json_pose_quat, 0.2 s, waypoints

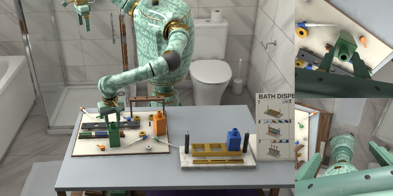R 443 -118 418, -1 0 -100, 0 -100 0, 110. L 533 434 129, 0 0 -100, 99 -13 0, 40. Base. Camera 945 1614 1032, -38 -76 -53, -88 47 -3
{"right": {"position": [0.443, -0.118, 0.418], "rotation": [0.000, 1.000, 0.000, -0.003], "gripper": 0.110}, "left": {"position": [0.533, 0.434, 0.129], "rotation": [0.000, 0.752, 0.660, -0.001], "gripper": 0.040}, "base": [0.000, 0.000, 0.000]}

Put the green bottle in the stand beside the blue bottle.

{"right": {"position": [0.443, -0.118, 0.419]}, "left": {"position": [0.532, 0.434, 0.122], "rotation": [0.001, 0.751, 0.660, -0.001]}}
